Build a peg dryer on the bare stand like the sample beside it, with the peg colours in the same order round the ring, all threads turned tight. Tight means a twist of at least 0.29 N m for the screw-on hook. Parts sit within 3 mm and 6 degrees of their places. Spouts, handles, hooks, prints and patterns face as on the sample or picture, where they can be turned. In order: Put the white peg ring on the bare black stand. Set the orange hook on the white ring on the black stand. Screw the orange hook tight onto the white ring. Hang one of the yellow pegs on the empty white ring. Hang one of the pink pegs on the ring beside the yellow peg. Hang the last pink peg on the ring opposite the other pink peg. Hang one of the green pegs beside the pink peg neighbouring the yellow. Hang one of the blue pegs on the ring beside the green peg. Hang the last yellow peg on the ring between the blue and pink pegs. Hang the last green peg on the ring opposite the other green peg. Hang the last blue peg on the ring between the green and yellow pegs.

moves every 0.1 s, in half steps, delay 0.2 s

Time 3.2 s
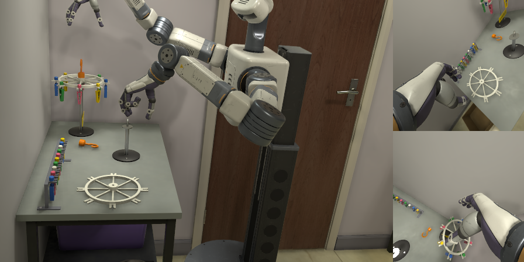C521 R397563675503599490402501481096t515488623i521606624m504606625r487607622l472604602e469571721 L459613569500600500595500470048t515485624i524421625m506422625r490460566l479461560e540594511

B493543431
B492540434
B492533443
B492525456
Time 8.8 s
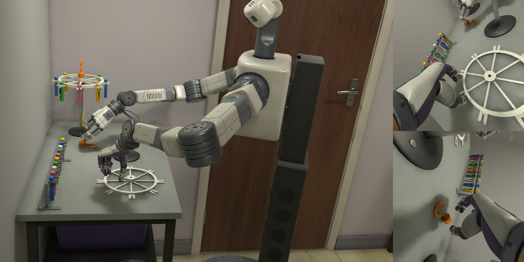C521 R400676666426567505493500400044t515518624i523576625m507577625r490540566l479539560e508636724 L443674580500600500581500442047t515484624i524422625m506422625r490460566l479461560e509605500

R498504500 L502500502
R494512499 L512500516
R490522501 L524500532
R488530502 L536502547e482510512
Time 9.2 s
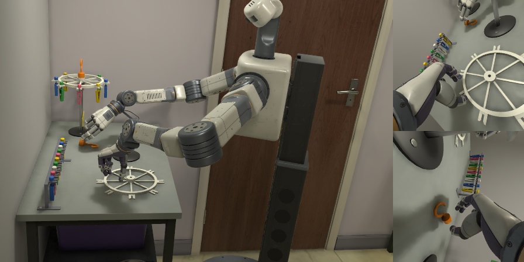C521 R400677666426567505493500400044t515518624i523576625m507577625r490540566l479539560e507636724 L444674582500600500581500442047t515484624i524422625m506422625r490460566l479461560e509606500

R486534502 L542502558e476512515
R486532500 L546506563500498500500
R488528500 L545512557
R494516499 L533526541
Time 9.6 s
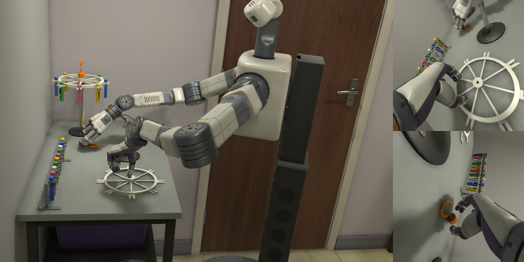C521 R397682666426567505493500400044t515518624i523576625m507577625r490540566l479539560e506638719 L451675591500600500581500442047t515484624i524422625m506422625r490460566l479461560e505608503

L519538523
R500500500 L507542509
L502536502
L500522500
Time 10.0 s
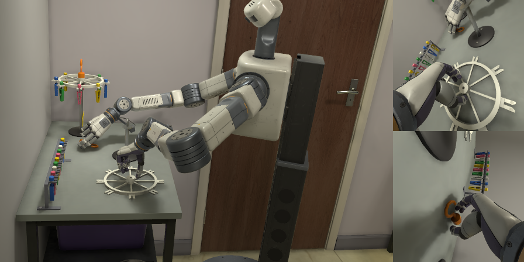C521 R396684666426567505493500400044t515518624i523576625m507577625r490540566l479539560e506639718 L455681597500600500582500443047t515484624i524422625m506422625r490460566l479461560e502613506

hold
R500500500
hold
Rt500501500m500499500 Lt500499500i500501500
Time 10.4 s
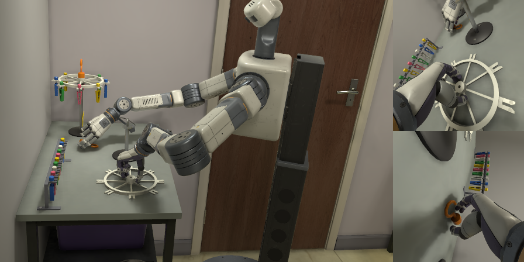C521 R396684666426567505493500400043t515518624i523576625m507577625r490540566l479539560e506639718 L455684597500600500582500442046t515484624i524422625m506422625r490460566l479461560e502615506

Rt500505500i500496500m500496500 Lt500495500i500505500m500504500
hold
Rt500504500m500496500 Lt500495500i500505500m500504500
Rt500503500i500496500m500496500 Lt500496500i500505500m500504500
Rt500503500m500496500 Lt500496500i500505500m500504500
Rt500503500i500497500m500496500 Lt500496500i500505500m500504500
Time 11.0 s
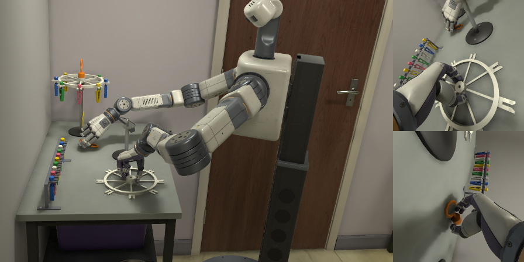C521 R396684666426567505493500400034t515523624i523571625m507571625r490540566l479539560e506639718 L455684597500600500582500442035t515478625i524429625m506427625r490460566l479461560e502614506

Rt500503500i500497500m500496500 Lt500496500i500505500m500504500
Rt500503500i500497500m500496500 Lt500495500i500505500m500504500
Rt500503500i500497500m500496500 Lt499500500i500501500m500504500
Rt500499500i500497500m500496500 Lt500498499i500502499m501500500
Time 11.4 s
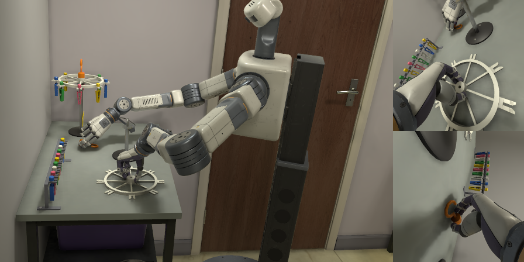C521 R396684666426567505493500400026t515526624i523568625m507567625r490540566l479539560e506639718 L455684597500600500582500442027t515475625i524433626m506432625r490460566l479461560e502614506

Ri500499500m500501500 Lt501490498i499505499m500503499r500500499l500500499
Rt500508499i500498500m499498499r500500499l500500499 Lt502482496i499508498m500506498r500500497l501500497
Rt501517496i500496499m499495498r500500497l501500497 Lt501484496
Rt502521494i499493498m499491497 Lt501485496i499509498m500507498r500500497l501500497
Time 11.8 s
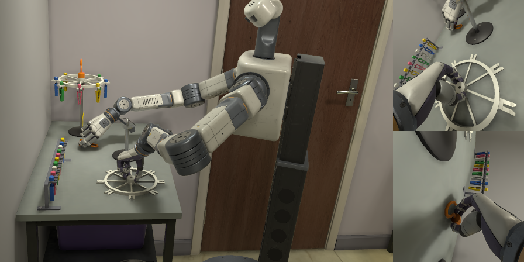C521 R396684666426567505493500400025t515526624i523566625m506565625r490540566l479539560e506639718 L455684597500600500582500442025t515473624i524434626m506433625r490460565l479461559e502614506

R504490501t502518494i499491497r500500497l501500497 Lt501485496r500500497l501500498
R512472500t501518495i498489497m500489496r500500497l501500497 Li499510497m500508497r500500497l500500498
R522450501501502496500t500514496i499491498m500490497r500500497 Lt501484495r500500497l500500498
R530432502498504488500t500511497i499492498m500492497r500500497l500500498 Lt501483495r500500497l500500498
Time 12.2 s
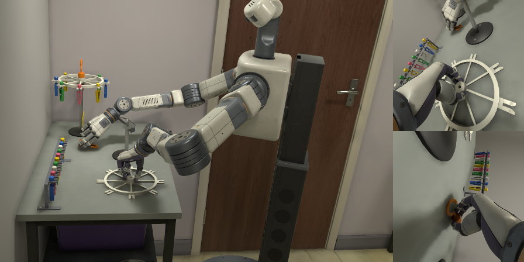C521 R397683666426567505493500400021t516530624i524566625m506565625r490540562l479539556e506638719 L455684597500600500582500442024t515473624i524435626m506433625r490460561l479461555e502614506

R536422505495506479500i499493498r500500497l500500498e500454546 Lt502482495l500499498
R539422510492510471500m500493497l500500498 Lr500499497l500499498
R539422513489512464500r500501497l500501498 L500488500m499508497l500499498
R539426513489512460500t500515496i499493498m500493497 L500468500t503481495
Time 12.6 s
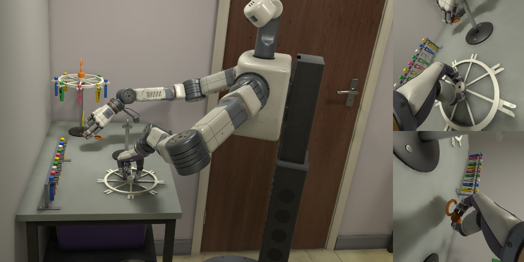C521 R403671667433574506490499400021t516529624i524565625m506564625r491540559l479539554e507630728 L455684597500600500582500442024t515473624i525435625m507433625r490460559l479460553e502614506

R539426513489512460500t500517495i499492498m500492497l500501499 L497438504i498510497r499499499l500499499
R538428515489512462500t500519494i499491497m500491496r499501499l500501499 L499412510
R540430518489512462500t500516496i499492498m500492497 L496392518t502479494i498511497m500509497r500498499
R540434520491510462500t501518495i498491498m500491497r499501499l500501499 L495384522500498500500
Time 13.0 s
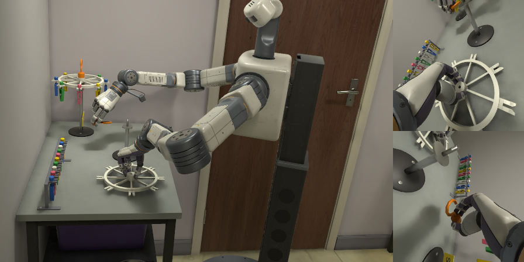C521 R411657669454588505481495402021t516529624i524565625m506564625r491541557l479540552e505622732 L455676597500600500582500443023t516473624i524435625m506433625r490459556l478459551e502611505

R538434517491510462500t501516496i498493498m500492497r500502499 L494382527
R538436517489512462500t501517494i498491497m500491496 L493384533t502480494e458470524
R538434519489512462500t500515495i499492497 L489394551
R539434522489512462500t500512496i499493498m500493497 L484410572
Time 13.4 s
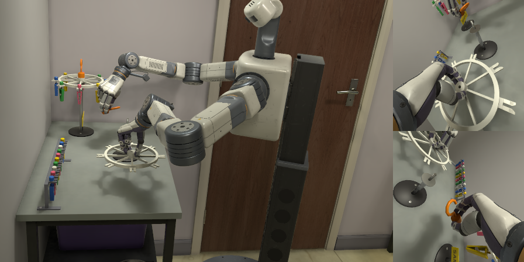C521 R421643673480598500471494404021t516529624i523565625m506564625r490543556l478542551e504615734 L454651602500600500582500443023t516472624i524435626m506433625r490457556l478459551e496606508

R539434522491512462500e499460510 L479438594
R539434522491512462500i499494499e499458510 L475466610
R537436521491512462500t500513497 L473488617
R536440519491510464500 L473500621
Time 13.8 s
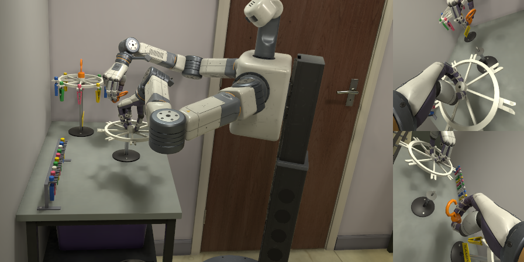C521 R430630677505600494462497407021t515528624i523565625m506564625r490543556l478542551e504607736 L450638618500600500582500443023t516473624i524435626m506433625r490457556l478459551e480605523

R532450517492508471500 L473504617
R525460512493506477500 L474506612e451500608
R517474508496506485500 L481510594e465500592
L486514569
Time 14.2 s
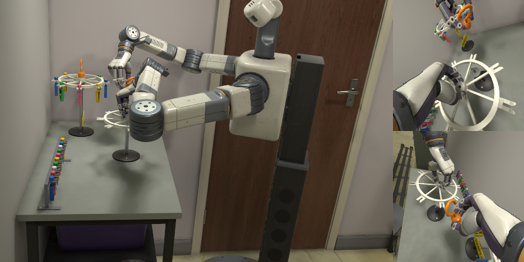C521 R437620680524596488457500410021t515528624i524565625m506564625r490543556l478542551e503603737 L445638641500600500582500443023t516473624i524435626m506433625r490457556l478459551e467607545

L493514537
L496508514
L498502502
hold
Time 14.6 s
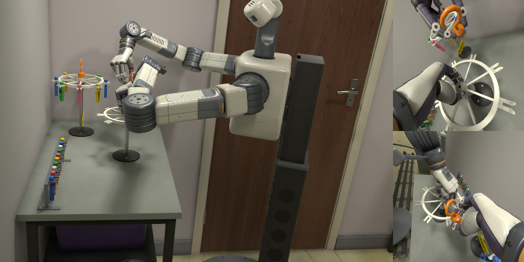C521 R438618680527595487455500411021t515528624i524565625m506564625r490543556l478542551e504602737 L443641651500600500582500443023t516473624i524435626m506433625r490457556l478459551e465608554

hold
hold
L500506500502498500500
L500510498
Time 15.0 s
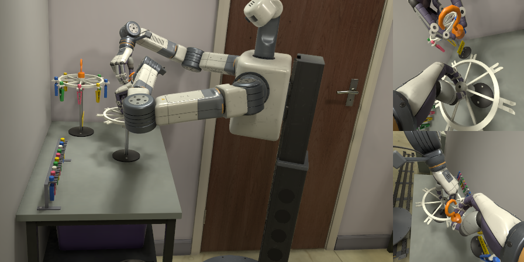C521 R438619680527596487455500411021t515528624i524565625m506564625r490543556l478542551e504602737 L443641651500600500582500443023t516473624i524435626m506433625r490457556l478458551e465608554

L500514498
L500512500
L500512500
L500512500
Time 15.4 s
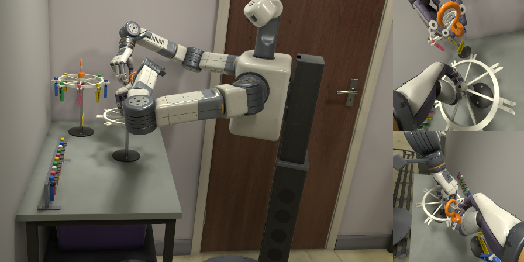C521 R438619680527596487455500411021t515528624i524565625m506564625r490543556l478542551e504602737 L443643651500600501583501444023t516473624i524435626m506433625r490457556l478459551e465609554

L500512500
L500512500
L500512500
L500512500
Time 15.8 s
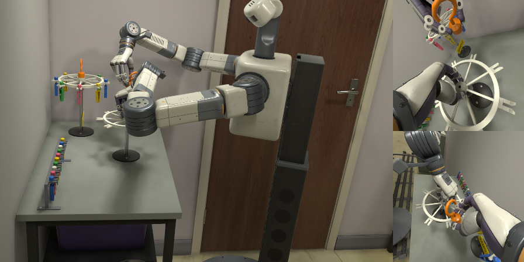C521 R438619680527596487455500411021t515528624i524565625m506564625r490543556l478542551e504602737 L443645651500600501583501444023t516473624i524435626m506433625r490457556l478459551e465610554

L500512500
L500512500
L500512500
L500512500
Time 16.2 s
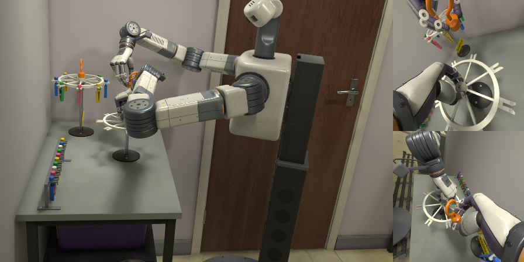C521 R438619680527596487455500411021t515528624i524565625m506564625r490543556l478542551e504602737 L443648651500600501583501444023t516473624i524435626m506433625r490457556l478459551e466612553

L500512500
L500512500
L500510500
hold
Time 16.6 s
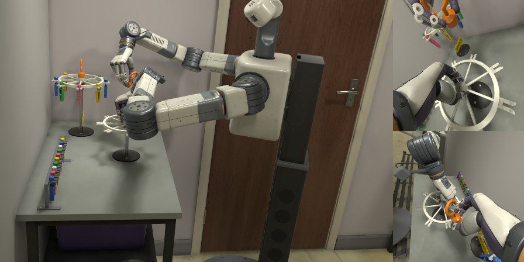C521 R438619680527596487455500411021t515528624i524565625m506564625r490543556l478542551e504602737 L443650651500600501583501444023t516473624i524435626m506433625r490457556l478458551e466613553

hold
Lt503481494
Lt501491498i499506499m500504499
Ri499493498m500494498 Lt500501500i500499500m500499500
Lt500502500i500498500m500498500
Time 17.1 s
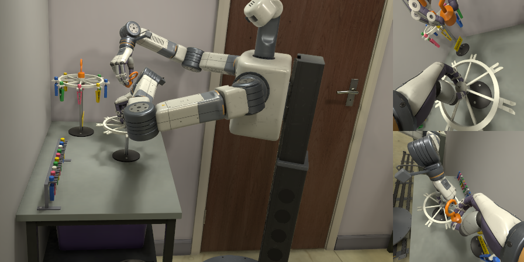C521 R438619680526596487455500411021t515528624i524565625m506564625r490543556l478542551e504602737 L443651651500600501583501444023t516473624i524435626m506433625r490457556l478459551e466614553

Lt500504500i500496500m500496500
Lt500510500i500489500m500489500r500502502l500501501
Lm500491500r500501504l500501503
Lt499505500i499494500m500496500r500503505l501503504
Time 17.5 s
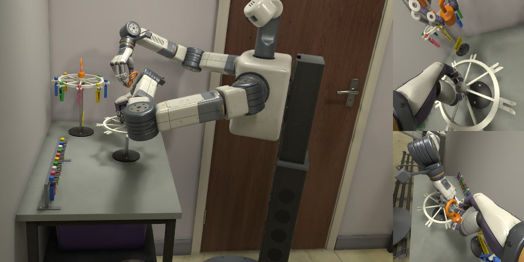C521 R438619680527596487455500411021t515528624i524565625m506564625r490543556l478542551e504602737 L443651651500600501583501444035t516478625i525429626m506428625r490458556l478459551e466614553

Lr500501506l501501505
hold
Lr500499503l500500503
L500488500r500500502
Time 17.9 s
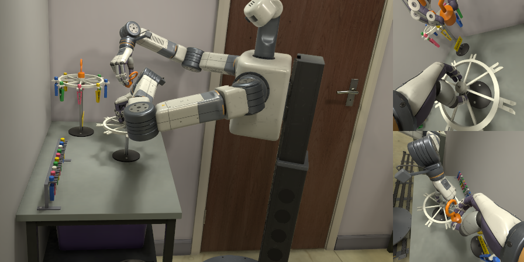C521 R438619680527596487455500411021t515528624i524565625m506564625r490543556l478542551e504602737 L443651651500600501583501444045t515483625i524423626m506424625r491460562l479461556e466614553

L500466498r500500502l500500502
R501504492497500495500 L499448478500490500500
R503510480493502491500 L498440443500478500500
R505522462488504484500 L496452411500468500500e514468441
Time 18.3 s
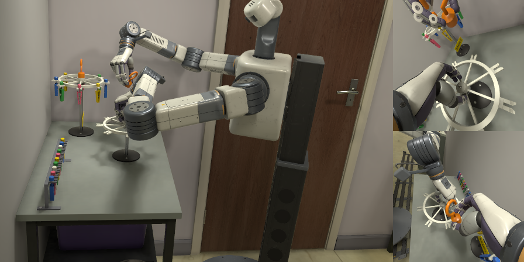C521 R438619680527596487455500411021t515528624i524565625m506564625r490543556l478542551e504602737 L443647650500600501583501444045t515483625i524423626m506424625r491460565l478461559e466611553

R508534445483508479500 L497468393498464500500e523474424
R508546430480510473500 L498484399498468498500
R509552422476510470500 L499494423498476498500
R507556420474510470500 L498498453498484500500
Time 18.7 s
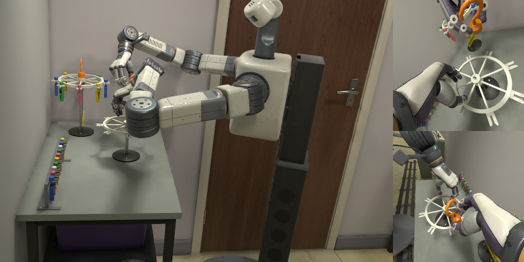C521 R439623672536590478452498412021t515528624i524565625m506564625r490543556l478542551e502608733 L443639634499600501593501463045t515483625i524423626m506424625r490459566l478461559e469607540

R507558424474510470500e496552469 L501500480
R506556440476510470500 L501500496500498500500
R504548460478510473500
R501544478481508477500
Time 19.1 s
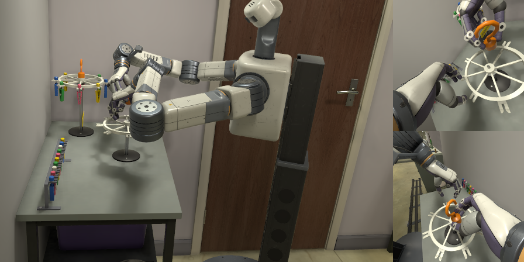C521 R441633656551576461446494416021t515528624i524565625m506564625r490543556l478542551e501618727 L443638625500600500596500472045t515483625i524423626m506424625r490459566l478461559e472606536

R502538488486506484500 L500500500
R501530496
R500516498496502497500
R500504500
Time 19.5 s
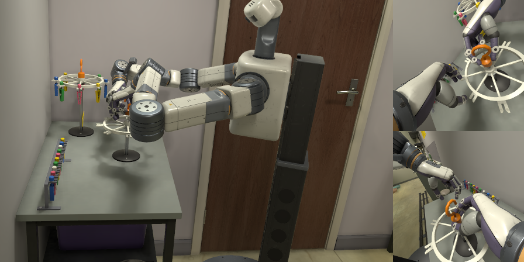C521 R442642652559563450440492420021t515528624i524565625m506564625r490543556l478542551e502625724 L443638625500600500596500471045t515483625i524423626m506424625r490459566l478461559e472606536

hold
hold
hold
R500504500502500502500
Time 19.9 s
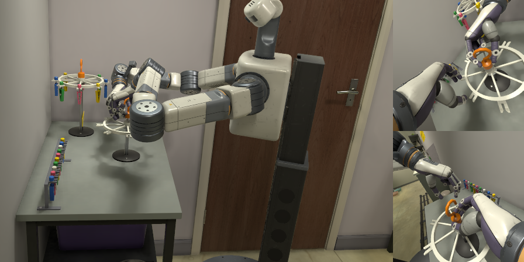C521 R442642652559563449440492420021t515528624i524565625m506564625r490543556l478542551e502626724 L443638625500600500596500471045t515483625i524423626m506424625r490459566l478461559e472606536

R500506500504500503500
R500510500
R500510500
R500510500
R500510500
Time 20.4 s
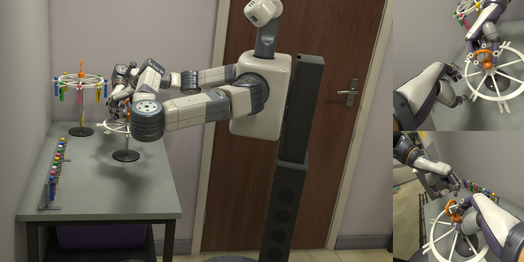C521 R442644652558564450440492420021t515528624i524565625m506564625r490543556l478542551e502626724 L443638625500600500596500471045t515483625i524423626m506424625r490459566l478461559e472606536

R500510500
R500510500
R500506500500502500500
R502502500500508500500t502512497
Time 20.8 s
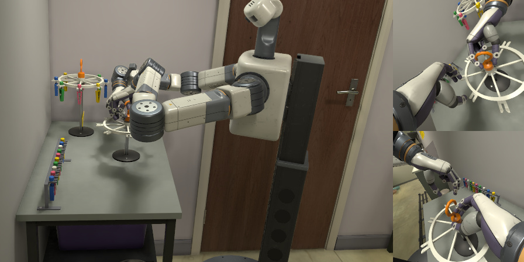C521 R442646652558564450440492420021t515529624i524565625m506564625r490543556l478542551e503627724 L443638625500600500596500471045t515483625i524423626m506424625r490459566l478461559e472606536

R504502503500522500500t502514496i498492497m500493497
R505502505500536500500t502516496i498491497m500492497
R505500505500542500500t502518495i498490497m500491497
R507500505500544500500
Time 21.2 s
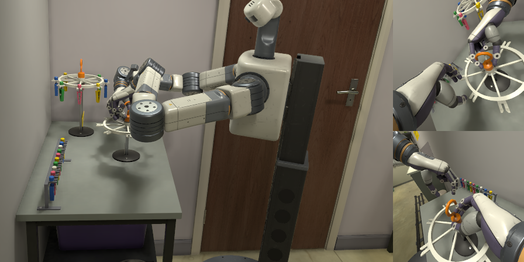C521 R442646652552564443431492428021t515528624i523565625m506564625r490543556l478542551e507629729 L443638625500600500596500471045t515483625i524423626m506424625r490459566l478461559e472606536

R506502503500544500500m500491496e551504556
R506502503500540500500t502515496i499491497m500492497
R504502503500526500500t502517495i498490497m500491496
R502502500t502518494
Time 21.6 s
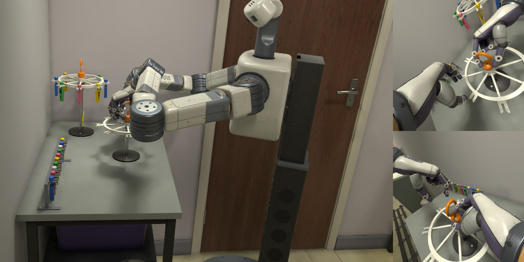C521 R442646652532564430412492453021t515529624i523565625m507564625r490543556l478542551e516630739 L443638625500600500596500471045t515483625i524423626m506424625r490459566l478461559e472606536

hold
hold
Rt502517495i499490497 L500498502t500499500i500501500
Rt501508498i499495499m500496499 L497490510499496496500
R500498502t500499500i500501500m500501500 L491482521499490492500
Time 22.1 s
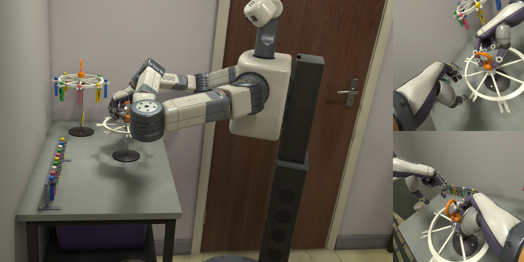C521 R442646652530564429411492455021t515529624i523565625m507564625r490543556l478542551e518630741 L443638625500600500596500471045t515483625i524423626m506424625r490459566l478461559e472606536

R494488513t500498500i500502500m500502500 L487470537498484484500
R490476529t500496500i500504500m500504500 L483462546497478479500
R485466546493502505500t500490500i500510500m500511500r500498502l500499502 L482460554497474477500
R488466557484506510500t500491500i500508500m500510500r500499504l500499503 L482464556497472475500
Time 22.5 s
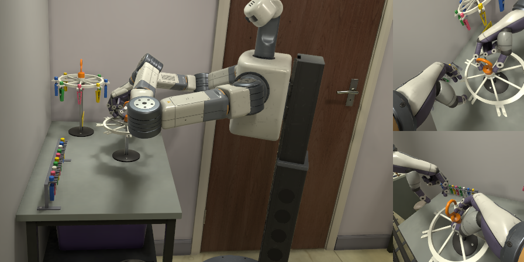C521 R441644654530564430411492455026t515526624i523567625m507566625r490543556l478542551e518629741 L441633631509600500598491481044t515483625i524424626m506424625r490459566l478461559e467604545

R493474564473510516500t500494500m500506500r500498507l501498506 L482474554498470473500e477466580
R497482562467512520500l500500504 L483484550497470475500e482452570
R502488561465514521500r500500504l500500502 L486500540497474477500e487454553
R504492559463514519500r500500502l500500502 L490514531499478482500e492470541
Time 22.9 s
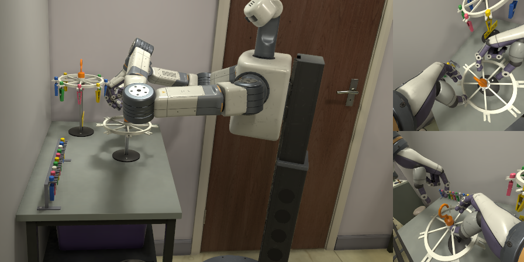C521 R439639664522558421410481460043t515518624i523575625m507576626r490541561l478540555e525633745 L438628640524597501597476497044t515483625i524424626m506424625r490459566l478461559e462597561

R511500562463518517500r500500502 L494526517500486488500e497490520
R523516564464520513500 L497536508
R545540567469524504500r500500502l500500501 L500538500
R561558567473526494500r500499501e616542508 L498534500
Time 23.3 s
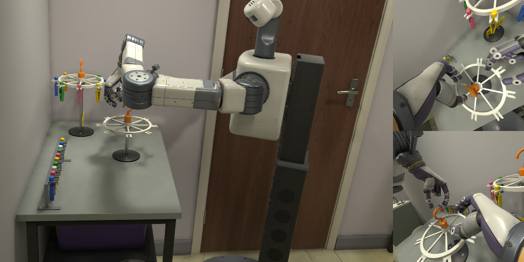C521 R441638677505536407411460480043t515517624i523575625m507576626r490541565l478540558e538645745 L437632646535594504593465510044t515483625i524424626m506424625r490459566l478461559e461594566

R573578559480524483500l501500501 L500522500
R571588544487520474500
R548592519498510467500
R517590496509498465500l500499501
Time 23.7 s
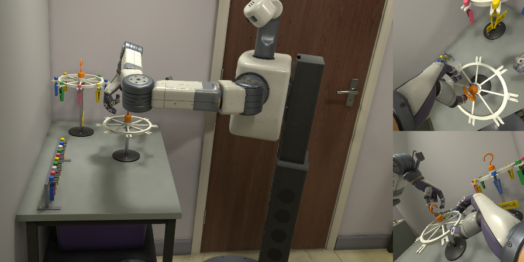C521 R451648687492524403407464499043t515517624i523575625m507576626r490540566l479540559e560651747 L437637646534594504593465510044t515483625i524424626m506424625r490459566l478461559e461596566

R480576473517486468500
R453560457520478473500
R441542447519474476500
R438530449519474480500
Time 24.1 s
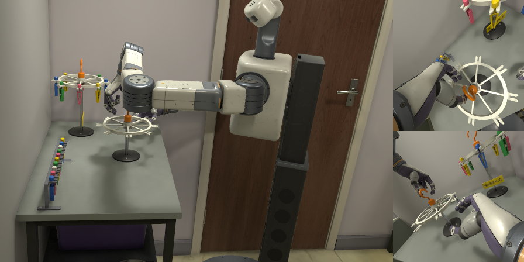C521 R454664686501530405401486495043t515517624i523575625m507576626r490540566l479539560e554649748 L437637646534594504593466510044t515483625i524424626m506424625r490459566l478461559e461596566

R446520456518476486500
R456514466514480490500e419480473
R475508478
R489502490504496499500
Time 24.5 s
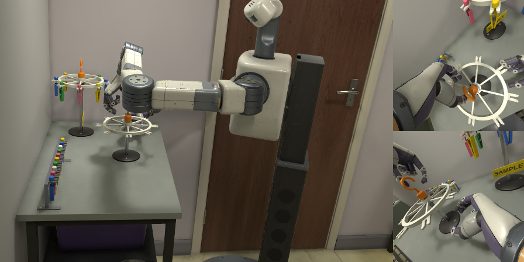C521 R443671677520540410403499477043t515517624i523575625m507576626r490540566l479539560e535646743 L437637646534594504593466510044t515483625i524424626m506424625r490459566l478461559e461596566

hold
hold
R500500502
L486502500500498500500
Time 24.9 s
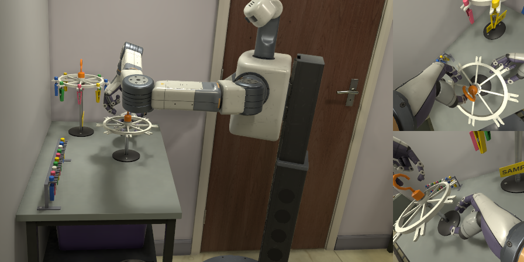C521 R441671675524542412403501474043t515517624i523575625m507576626r490540566l479539560e532645742 L437636646534594504593466510044t515483625i524424626m506424625r490459566l478461559e461596566

L463502503500492500500
L459502520500488500500
L475502547500488500500
L510500556500488500500
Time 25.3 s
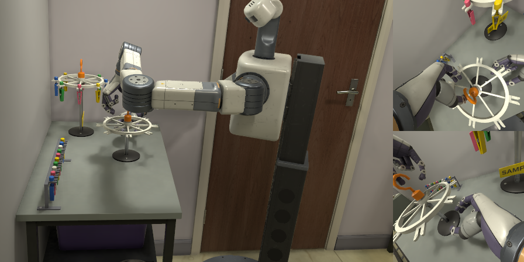C521 R441671675524542412403501474043t515517624i523575625m507576626r490540566l479539560e532645742 L433637646534594505593465513044t515483625i524424626m506424625r490459566l478461559e461596568

L549500541500488500500t503499500
L566500503500486502500t504500500i500500499
Re502500500 L558500460500486502500t503502500e502488454
L524500433500486500500t501503500e503476434
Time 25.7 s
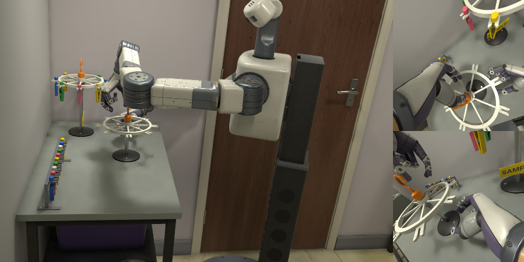C521 R441671675524541412403501474043t515517624i523575625m507576626r490540566l479539560e532645742 L438637654533594508591466521040t515479624i524424626m506424625r490459566l478461559e461597574

L480500428500488498500t499504500e505480438
L449502459500488498500t497503500e504494474
L433502501500488500500t497501500e497498520
L452502540500488500500t497498500e494494556
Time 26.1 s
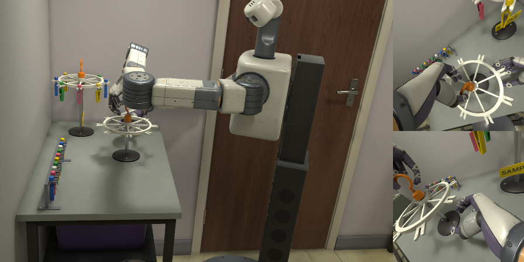C521 R441671675524542412403501474043t515517624i523575625m507576626r490540566l479539560e532645742 L437637643533594511589466529046t517485624i524424625m506424625r490459566l478461559e461594564

L485500565500488500500t499496500
L528500556500488500500t501496500
R500500500 L563500529500488502500t503498500
L569500485500488502500t503500500e502484474
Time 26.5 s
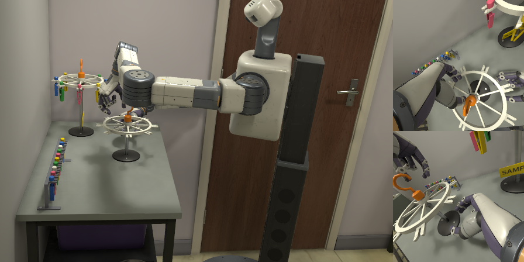C521 R441671675524542412403501474043t515517624i523575625m507576626r490540566l479539560e532645742 L431637650532594513587465536043t511482624i524424625m506424625r490459566l478461559e461593574

L550500444500486500500t502503500e504476444
L506500428500486498500
L464502438500488498500t498504500
L439500475500488500500t497502500
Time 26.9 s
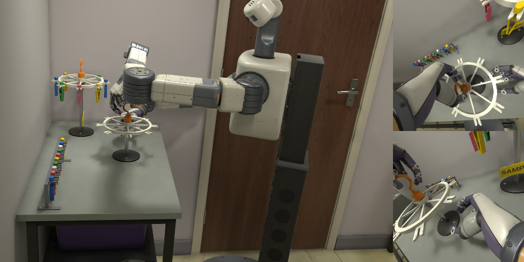C521 R441671675524542412403501474043t515517624i523575625m507576626r490540566l479539560e532645742 L442637647530594516584466543041t518480624i524424625m506424625r490459566l478461559e461591566

L437502519498488500500t497499500
L466502554498488500500
L509502568500488500500t501496500
L548500547500486500500t503497500e499488538
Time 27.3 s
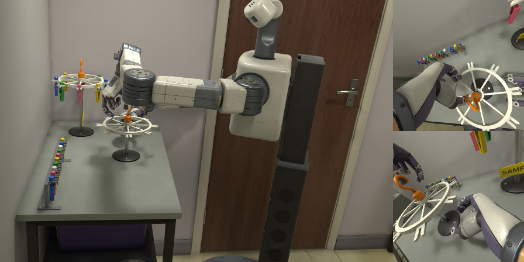C521 R441671675524542412403501474043t515517624i523575625m507576626r490540566l479539560e532645742 L432637644529594518580466550046t512485624i524424625m506424625r490459566l478461559e461591570

L571500510500486500500e503472496
L561498466500488500500t502502501e503472462
L531500434500488500500t500504501e507472434
L487500432500488500500e508472441
